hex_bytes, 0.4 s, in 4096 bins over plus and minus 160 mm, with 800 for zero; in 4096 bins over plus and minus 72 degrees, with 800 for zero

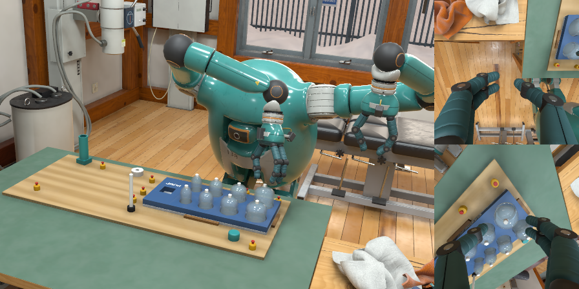R 174 577 1264, -5 95 -32, 54 -25 -81, 64, tips 0 -41 146, 12 40 146, -12 40 147. L 430 447 1192, 0 100 -1, -92 0 39, 24, tips 0 21 146, 12 -20 147, -12 -20 147. Base. Camera 690, 2 36 93, 100 -6 0

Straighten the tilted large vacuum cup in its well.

8037E290D7EC8167FB7D6800800800800800800800800800800800800800800800CD5800800800800800800800800800800800800
